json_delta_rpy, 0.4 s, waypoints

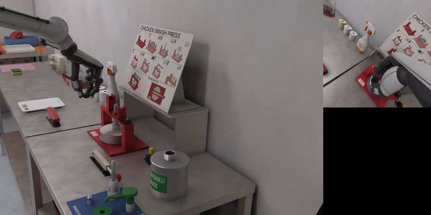R 591 220 212, 0 -1 -100, 95 30 -1, 22, tips 21 43 177, 34 85 178, 9 88 178, -14 61 79, -31 59 72. Base. Camera 186 -1100 615, 47 82 -33, 87 -49 2

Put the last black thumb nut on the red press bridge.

{"arm": {"position": {"x": 64.2, "y": 43.1, "z": -20.2}, "rotation": {"roll": 0.9, "pitch": 0.1, "yaw": 20.3}, "grip": 0.05, "thumb": {"thumb_x": 1.0, "thumb_y": 13.2, "thumb_z": -3.2}, "index": {"index_x": -1.2, "index_y": -6.4, "index_z": -1.9}, "middle": {"middle_x": -0.2, "middle_y": -6.6, "middle_z": -2.3}, "ring": {"ring_x": -0.2, "ring_y": 0.4, "ring_z": -0.3}, "little": {"little_x": 0.5, "little_y": 0.0, "little_z": 0.0}}}
